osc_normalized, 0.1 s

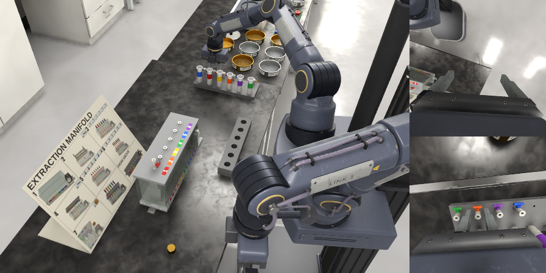R 403 -654 42, 0 1 -100, -96 27 0, 29. L 281 448 432, 0 0 -100, 0 100 0, 110. Base. Camera 334 807 1115, 5 -70 -71, -100 -8 0

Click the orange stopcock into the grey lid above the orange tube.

[-0.002, -0.001, -0.002, 0.000, 0.000, 0.000, 0.47, 0.000, 0.000, 0.000, 0.000, 0.000, 0.000, -1.00, 0.000, 0.000, 0.000]
